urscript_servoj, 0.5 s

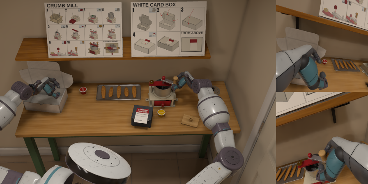R joints 125 37 -77 70 97 -45 47, 1007 -94 1030, 2 74 -67, 100 -3 -1, 24, tips 24 27 133, 25 89 136, 9 54 92. L joints 127 95 -79 110 93 -46 61, 703 523 1043, 35 -62 -71, -87 -50 0, 22, tips 24 -29 133, 25 -88 135, 9 -54 93. Torso joints 280. Base. Camera -400 -335 2303, 69 23 -69, 32 -95 1
servoj([2.1751, 0.6465, -1.3452, 1.2241, 1.7011, -0.7825, 0.8192]) # right
rq_move(204) # right
set_thumb([0.024, 0.027, 0.133]) # right
set_index([0.025, 0.089, 0.136]) # right
set_middle([0.009, 0.054, 0.092]) # right
servoj([2.2167, 1.6598, -1.3722, 1.9133, 1.6151, -0.8055, 1.0657]) # left
rq_move(208) # left
set_thumb([0.024, -0.029, 0.133]) # left
set_index([0.025, -0.088, 0.135]) # left
set_middle([0.009, -0.054, 0.093]) # left
set_torso([0.280])
set_base([0.000, 0.000, 0.0000])

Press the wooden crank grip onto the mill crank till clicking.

servoj([2.1721, 0.6558, -1.3393, 1.2321, 1.7049, -0.7884, 0.8151]) # right
servoj([2.2170, 1.6597, -1.3717, 1.9141, 1.6134, -0.8063, 1.0671]) # left
rq_move(207) # left
